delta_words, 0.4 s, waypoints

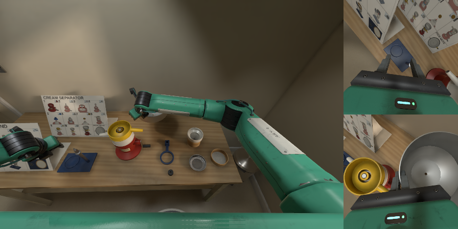R -191 512 493, -35 84 42, 67 -8 73, 4. L -566 540 286, -33 87 37, 73 -1 68, 56. Base. Camera 763, 0 72 70, 100 0 0

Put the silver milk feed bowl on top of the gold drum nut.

R left 54 up 74 near 80 ccw 13 tipright 1 close 4 L right 0 B500500500
